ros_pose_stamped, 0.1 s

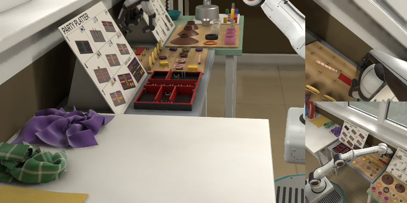R 792 -291 819, 0 0 -100, 99 12 0, 21, tips 24 37 155, 24 96 156, 9 62 105, -14 57 94, -30 55 85. Base. Camera 168 1582 1266, 27 -89 -35, -96 -28 -4
pose: {position: {x: 0.7925, y: -0.2913, z: 0.8189}, orientation: {x: -0.663, y: -0.749, z: -0.001, w: 0.001}}
gripper: {position: 0.0213}
thumb: {thumb_x: 0.0238, thumb_y: 0.0366, thumb_z: 0.1545}
index: {index_x: 0.0238, index_y: 0.0965, index_z: 0.1562}
middle: {middle_x: 0.0091, middle_y: 0.0619, middle_z: 0.1054}
ring: {ring_x: -0.0139, ring_y: 0.0572, ring_z: 0.0938}
little: {little_x: -0.0303, little_y: 0.0551, little_z: 0.0846}
base: {forward: 0.0000, left: 0.0000, turn_left: 0.000}

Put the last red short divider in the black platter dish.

pose: {position: {x: 0.7927, y: -0.2938, z: 0.8069}, orientation: {x: -0.663, y: -0.749, z: -0.001, w: 0.001}}
gripper: {position: 0.0208}
thumb: {thumb_x: 0.0238, thumb_y: 0.0370, thumb_z: 0.1545}
index: {index_x: 0.0244, index_y: 0.0964, index_z: 0.1558}
middle: {middle_x: 0.0089, middle_y: 0.0618, middle_z: 0.1046}
ring: {ring_x: -0.0140, ring_y: 0.0576, ring_z: 0.0932}
little: {little_x: -0.0294, little_y: 0.0548, little_z: 0.0841}
